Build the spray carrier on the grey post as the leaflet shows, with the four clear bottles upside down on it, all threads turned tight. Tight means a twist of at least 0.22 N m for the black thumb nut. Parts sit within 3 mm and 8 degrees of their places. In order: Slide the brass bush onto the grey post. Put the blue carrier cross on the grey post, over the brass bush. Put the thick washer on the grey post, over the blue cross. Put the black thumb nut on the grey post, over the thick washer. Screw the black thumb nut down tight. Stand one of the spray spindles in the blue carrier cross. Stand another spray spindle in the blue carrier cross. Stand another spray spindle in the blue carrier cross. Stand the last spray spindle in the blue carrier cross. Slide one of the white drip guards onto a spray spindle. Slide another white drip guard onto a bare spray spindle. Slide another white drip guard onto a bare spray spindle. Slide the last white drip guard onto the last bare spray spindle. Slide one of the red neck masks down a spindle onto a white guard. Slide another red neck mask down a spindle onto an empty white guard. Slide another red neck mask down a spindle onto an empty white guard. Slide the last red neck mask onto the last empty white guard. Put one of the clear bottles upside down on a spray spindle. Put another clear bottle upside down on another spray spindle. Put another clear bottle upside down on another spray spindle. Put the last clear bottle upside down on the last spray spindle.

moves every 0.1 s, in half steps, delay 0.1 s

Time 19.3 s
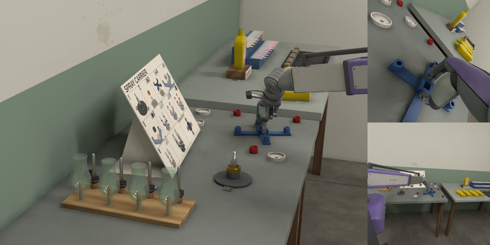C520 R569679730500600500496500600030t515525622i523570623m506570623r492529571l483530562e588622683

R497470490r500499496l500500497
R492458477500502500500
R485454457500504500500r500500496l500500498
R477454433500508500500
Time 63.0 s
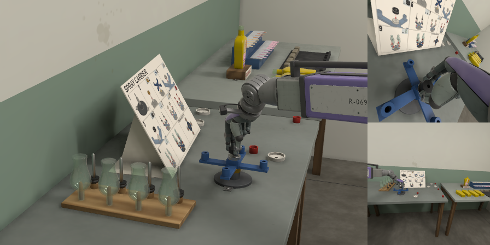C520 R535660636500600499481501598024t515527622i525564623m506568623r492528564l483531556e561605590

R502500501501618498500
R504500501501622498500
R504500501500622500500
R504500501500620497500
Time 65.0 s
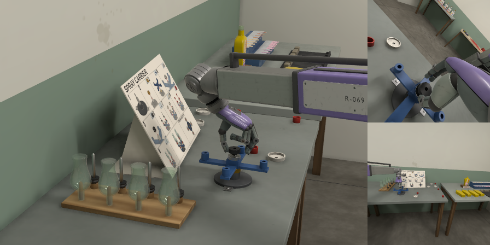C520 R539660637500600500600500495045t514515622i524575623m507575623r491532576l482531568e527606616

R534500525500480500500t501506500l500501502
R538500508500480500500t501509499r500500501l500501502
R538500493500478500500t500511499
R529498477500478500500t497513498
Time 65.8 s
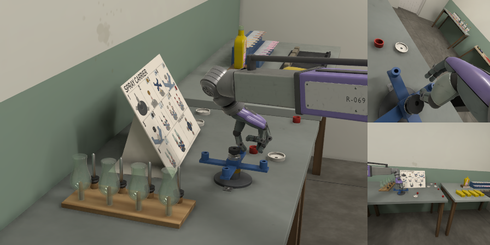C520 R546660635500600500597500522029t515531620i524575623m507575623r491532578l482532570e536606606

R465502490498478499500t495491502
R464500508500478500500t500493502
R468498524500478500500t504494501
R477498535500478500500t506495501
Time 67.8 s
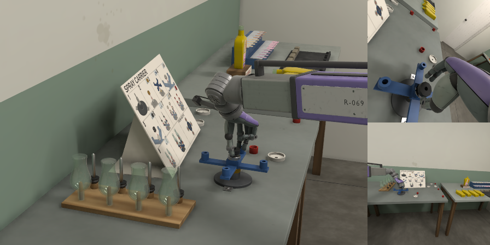C520 R536661638500600500560500580045t509515622i524575623m507575623r491532578l482532570e540606596

R497498538500478500500t505504500
R515500533500480500500t505507500
R528500526502480501500t503509499
R537500510502478501500t500510499
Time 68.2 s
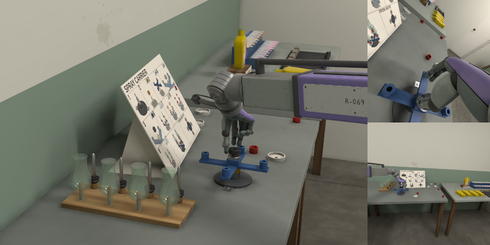C520 R536661645500600499548500588048t519512623i524575623m507575623r491532578l482532570e541606600

R540498497500478500500t495511499
R537500480500478500500t491509499
R526500467500478500500
R510502460500476500500t485494501
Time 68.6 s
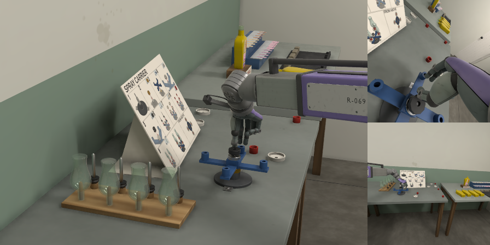C520 R542661644500600500534500594026t521534619i524575623m507575623r491532578l482532570e551606597

R491502461501476498500t488488502
R474504468500478500500t491485503
R463502480500478500500t496485502
R468500489500484500500t501488502
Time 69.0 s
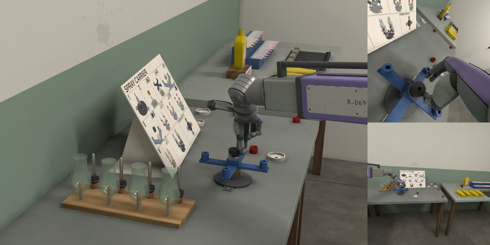C520 R539661639500600500521500598036t507524621i524575623m507575623r491532578l482532570e553606592

Rt505492501
R498500499t506499501
Rt506503500
Rt504505500
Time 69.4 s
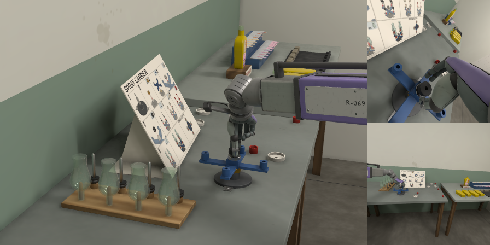C520 R536661638501600500516500599044t512516622i524575623m507575623r491532578l482532570e551606591

R496498502
R485498511500496500500t502504499
R475496521500492500500t502504499
R478498531500488500500t502505499
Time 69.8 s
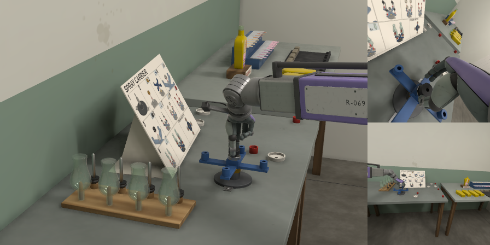C520 R534661639501600500515500599044t514516622i524575623m507575623r491532578l482532570e550606592

R490498537500488500500t502507499
R508498536500490500500t501509499
R525498531502490501500t499510499
R535498516502490501500t496510499
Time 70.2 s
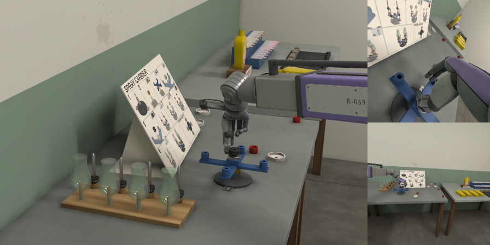C520 R533661646500600500507500600041t522519622i524575623m507575623r491532578l482532570e550606598

R543498502500488500500t492508499
R541500485500488500500t489501500
R530502470500488500500t488494501
R513502462500488500500t491490502
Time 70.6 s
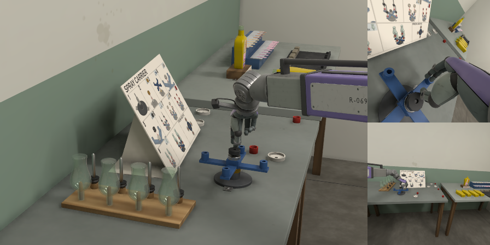C520 R539661646500600500501500600028t517532620i524575623m507575623r491532578l482532570e556606598

R494500461500488500500t494487502
R478500466500490500500t498487502
R465500477500490500500t502490501
R459500495500490500500t504494501
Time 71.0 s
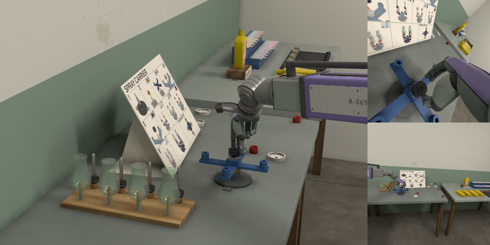C520 R536661638500600500493500600042t508518622i524575623m507575623r491532578l482532570e557606592

R461500509500490500500t505497501
R471498523500490500500t506501501
R482498531500490500500t505503500
R500498537500488500500t504507499
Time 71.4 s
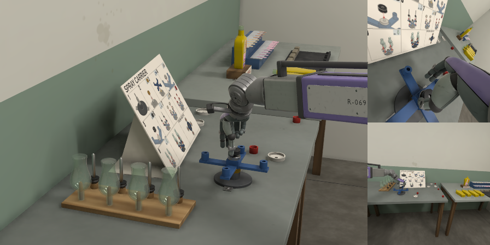C520 R530661641501600500487500599049t513511623i524575623m507575623r491532578l482532570e553606594

R517500535500488500500t502509499
R531500525502490501500t498511499
R541500512502490501500t493511499
R545500496500488500500t490509499
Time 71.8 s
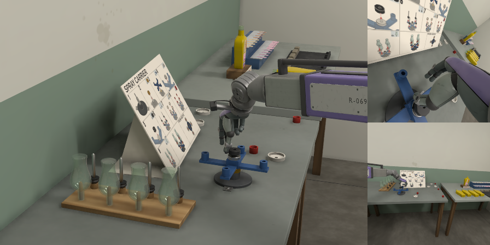C520 R532661646500600500480500598040t528520622i524575623m507575623r491532578l482532570e555606599

R540500480500488500500t487500500
R526502465500488500500t484491502
R506502458500488500500t487486503
R487502461500488500500t491482503
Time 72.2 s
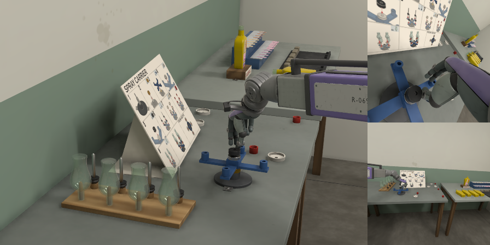C520 R538661643500600500474500596027t512533619i524575623m507575623r491532578l482532570e562606598

R474502468500488500500t497484502
R467502481500490500500t503488502
R465500494500490500500t507493501
R468500506500490500500t507501501
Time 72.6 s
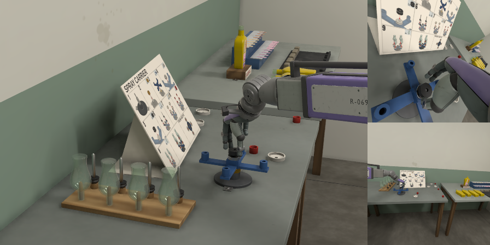C520 R532661638500600500466500594047t508513622i524575623m507575623r491532578l482532570e560606593

R474498515500490500500t507505500
R482498521500490500500t506507500
R491498526500490500500t504509499
R503500530500488500500t502511499
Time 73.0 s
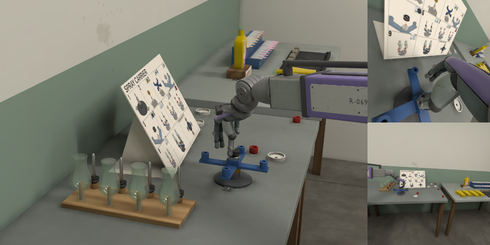C520 R528661640501600500460500592048t516512623i524575623m507575623r491532578l482532570e557606596

R513498529500488500500t499511498
R522498524502488501500t496510498
R530498517502490501500t492506499
R534500508500490500500t489501500
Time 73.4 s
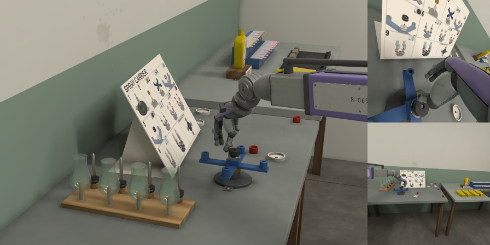C520 R530661645500600500453500588031t524529620i524575623m507575623r491532578l482532570e560606602

R534502498500488500500t487495501
R531502485500488500500t488491502
R523502475500488500500t492487503
R512500469500490500500t497488502
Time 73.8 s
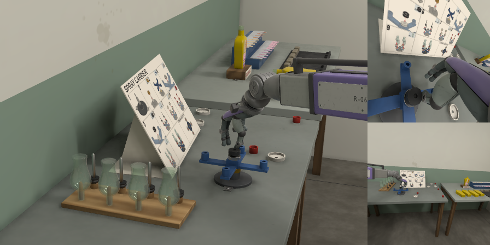C520 R535661645500600500447500585032t510528620i524575623m507575623r491532578l482532570e565606602

R504500468500490500500t501490502
R492500470500490500500t505497501
R483500473500490500500t506500500
R474498478500490500500t505503500
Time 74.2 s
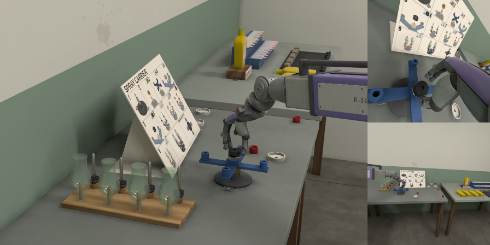C520 R535661639500600500442500581043t511517622i524575623m507575623r491532578l482532570e568606598

R468498486500488500500
R465498497500488500500t504505499
R470500508500490500500t503505499
R475500517499490502500t502507499
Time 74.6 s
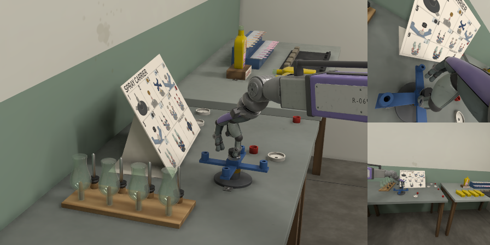C520 R529661636501600500436500577044t516516622i524575623m507575623r491532578l482532570e564606597

R483500523499490502500t500506499
R493498527500490500500
R503498530500490500500t496505499
R514500528500488500500t494502500
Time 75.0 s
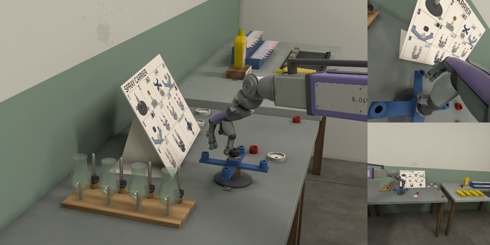C520 R526661640501600500431501573038t521522621i524575623m507575623r491532578l482532570e561606602

R524500525502488501500t492501500
R531500518502488501500t487499500
R537500510500488500500t485495501
R537502497500488500500t485489502
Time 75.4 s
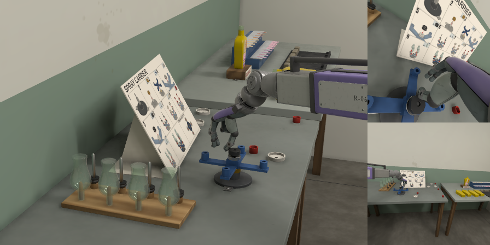C520 R529661644500600500426500568027t521533619i524575623m507575623r491532578l482532570e564606607

R532502486500488500500t487484503
R522502474500490500500t494484502
R512498469500490500500t502493501
R500500466500490500500t507500500
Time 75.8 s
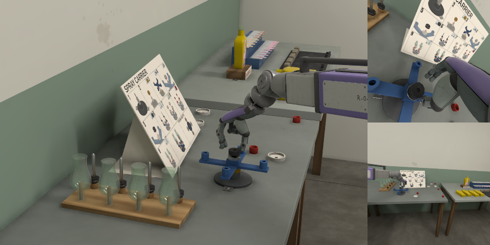C520 R534661642500600500422500562042t507518622i524575623m507575623r491532578l482532570e570606606

R494500471500490500500
R494500481t505503500
Rt505504500
Rt504504500
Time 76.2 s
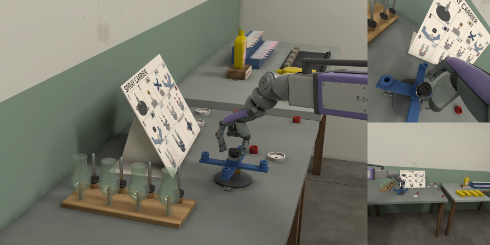C520 R534662637500600500418500558043t513517622i524575623m507575623r491532578l482532570e570607602

Rt503504500
Rt502503500m500499500
R502498497t501502500i500497500m500496500
R506498492t500501500i500496500m500495500
R506498492m500495500
Ri500496500m500495500
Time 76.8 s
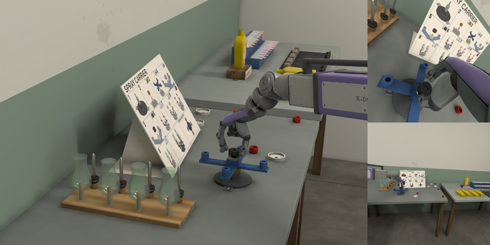C520 R534661636500600500419500558039t515518622i524573623m507572623r491532578l482532570e571606602

R501500498i500497500m500495500
Ri500497500m500495500
Ri500496500m500495500
Rm499500500
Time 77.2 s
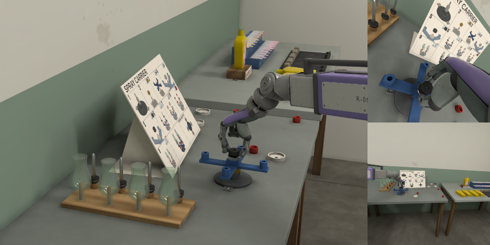C520 R534661636500600500419500558034t515519622i524569623m507567623r491532578l482532570e571606601

R501498498500514500500i500496500
R501498498500536500500i500496500
R501498498500554500500i500496500
R500498500500560500500t500505499i500499500m500497499
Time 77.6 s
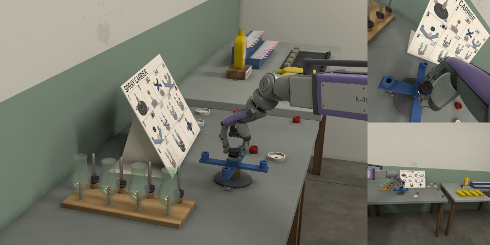C520 R535661636500600500424501566033t515519622i524565623m506568623r491532578l482532570e570606599

R502498501501560498500t501516496i499495498m500492497r500499497l501500499
R502498501501560498500t503529491i498488496m500486494r500499496l501499496
R502498501503560500500t504537484i497481493m499480491
R502498501502560501500i497482494r500499496l502499496
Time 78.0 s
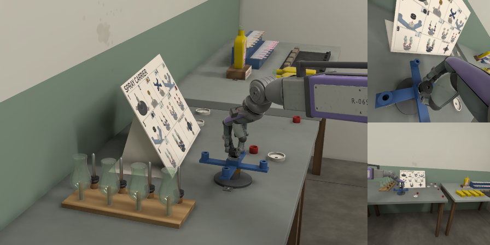C520 R535662636501600499456501590025t514525621i524563622m506566622r491531577l482532569e564606593

R502498501500560500500t507535485m499479491r500499496l502500496
R503498502500560500500r500499496l502500496
R504498501501560498500r500499496l501499496
R504498501501560498500t510535484m500478490r500499496l500499496
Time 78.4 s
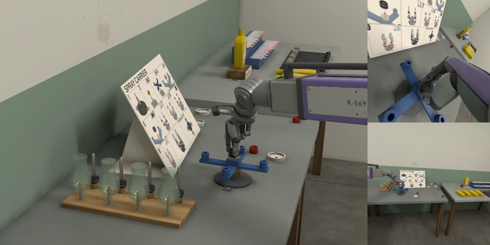C520 R534662636500600500493500600023t511526621i524561622m505566623r492530573l484531563e556606590

R506498499500546500500
Rr500499496l500500497
R504498498500508500500t513535484m496477489r500499496
hold
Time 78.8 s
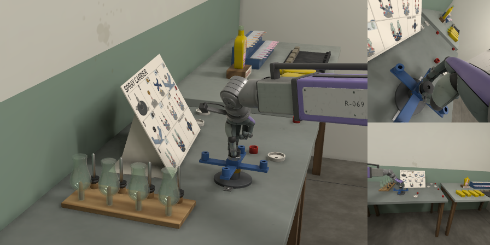C520 R534661637500600500522500598022t509526621i524560622m510566623r492529569l483530559e549607590

Rt514535483r500500496l500501499
R504498498499508502500t515536483m493476488
R504498498499524502500
R504498498500542500500
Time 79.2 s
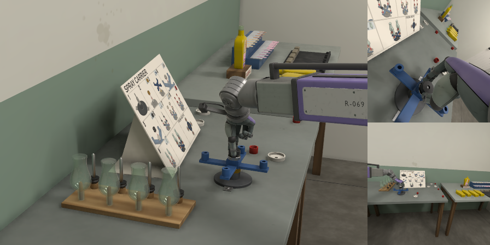C520 R535661637500600501524499597022t510526621i524560622m511566623r492529565l483531557e548607590

R504498498498552499500
R505498496498554499500
R505498496500554500500t513535483m498476488r500500498
R505498496500550500500
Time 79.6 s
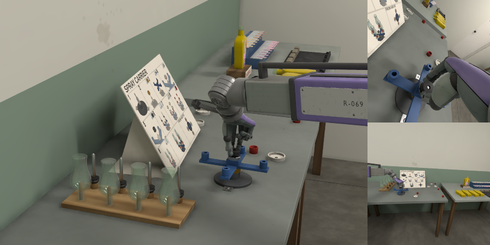C520 R535661637501600500550499586022t513526621i524560622m507566623r492529565l483531556e541607593

R505498496497532500500
R505498496497516500500t514536483m493474487
Rt516536482i496485495m493473486
hold
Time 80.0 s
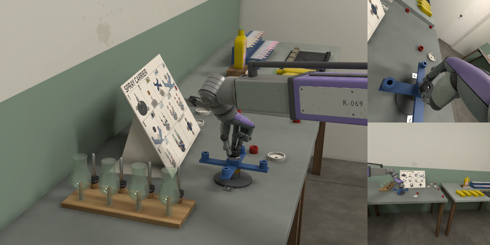C520 R535661637501600500567499574022t512526621i524560622m511567623r492529564l483531556e536607596

Rm498475487
R505498494499514502500
R505498494500532500500
R505498494498546499500
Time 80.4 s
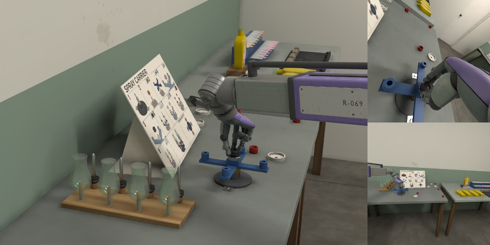C520 R535661637500600501569499572023t514526621i523561622m506567623r492529564l483531556e536607596

R505498494497552500500
R505498494497552500500
R507498488497552500500t494524488i498486495m500479491
R500496483497538500500t492511496i498484494m499478491
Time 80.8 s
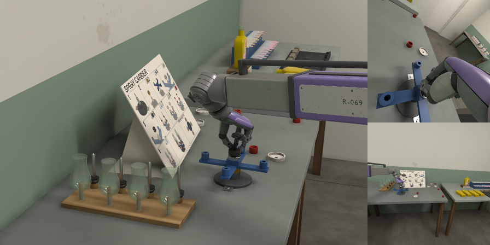C520 R536662639501600501587499549000t528549612i522556621m506563622r492529564l483531556e530607603

hold
R496498485497506500500t493512494i498482493m496477490
R495500486t493513493i497481492m494477490
Rt493514492m494476489
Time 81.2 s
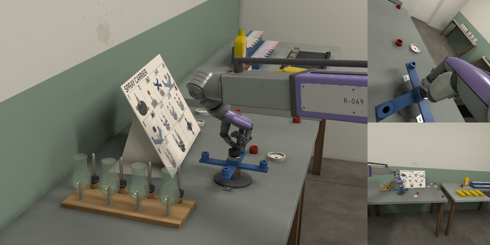C520 R536661638501600501594499534000t528550613i524557622m510562623r492529564l483531556e528607606

Rt494515493i490481492m499476489
R491502488497496500500t492503500i492492497m500487494r500500503l500500502
R491502488498492503500t489483506i494508501m500504498r499502510l500500507
Rt489470508i499517501m500513499r499501509l500500509
